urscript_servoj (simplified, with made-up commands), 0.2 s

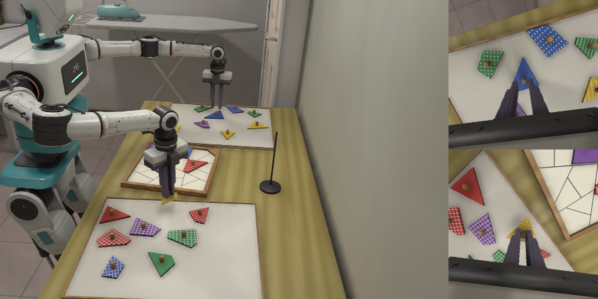R joints 101 48 -109 93 -84 79 -92, 499 -271 78, 1 0 -100, 70 71 0, 12. L joints 84 38 -82 37 83 -89 -99, 606 440 64, 0 0 -100, 99 -13 0, 24. Torso joints 379. Base. Camera 692 -1270 832, -2 86 -51, 100 5 4
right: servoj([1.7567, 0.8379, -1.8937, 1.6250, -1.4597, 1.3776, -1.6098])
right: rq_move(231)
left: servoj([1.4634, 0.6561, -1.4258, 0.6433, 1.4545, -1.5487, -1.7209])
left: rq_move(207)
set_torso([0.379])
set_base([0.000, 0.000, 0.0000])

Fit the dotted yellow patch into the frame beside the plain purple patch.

right: servoj([1.7856, 0.7996, -1.9147, 1.7260, -1.4474, 1.3647, -1.0954])
right: rq_move(255)
left: servoj([1.4637, 0.6552, -1.4258, 0.6417, 1.4545, -1.5488, -1.7217])
set_base([0.000, 0.000, 0.0002])
